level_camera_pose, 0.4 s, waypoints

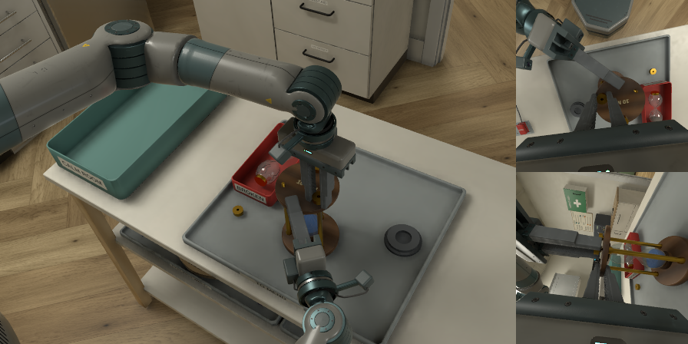R -28 832 620, -18 0 98, -1 100 0, 10. L 23 810 620, 0 100 0, -80 0 60, 23. Base. Camera 1015, -9 76 65, 99 11 0
R493708405482500598499600500010 L506703405500600500420500560023 B500500500

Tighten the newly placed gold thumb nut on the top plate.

R493708405481500598500600501000 L506702405500600500517500599016
